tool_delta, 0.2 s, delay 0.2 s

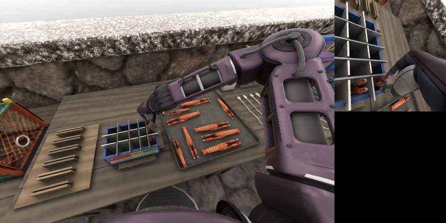R -84 394 285, 6 99 10, -87 0 49, 9, tips 13 23 105, 13 53 106, 6 37 60, -8 34 53, -18 33 48. Base. Head -1 50. Camera 521, 0 77 64, 100 0 0

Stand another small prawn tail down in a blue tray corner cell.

R501500504500500500491t500504499i500496499m500500500r500500500l500500500 B500500500
